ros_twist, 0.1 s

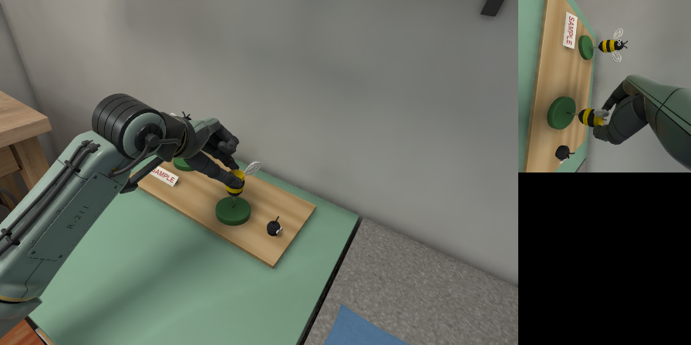R 780 -19 131, 54 -50 -68, 69 73 1, 19, tips 20 27 149, 21 77 151, 8 53 86, -13 48 76. Base. Camera 403 -323 495, 68 43 -60, 60 -79 11

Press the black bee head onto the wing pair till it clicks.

twist: {linear: {x: -0.010, y: -0.011, z: 0.057}, angular: {x: 0.00, y: 0.00, z: 0.00}}
gripper: {position: 0.022}
thumb: {thumb_x: -0.001, thumb_y: -0.023, thumb_z: 0.000}
index: {index_x: 0.000, index_y: 0.023, index_z: 0.000}
middle: {middle_x: 0.000, middle_y: 0.000, middle_z: 0.000}
ring: {ring_x: 0.000, ring_y: 0.000, ring_z: 0.000}
cmd_vel: {linear: {x: 0.000, y: 0.000}, angular: {z: 0.00}}
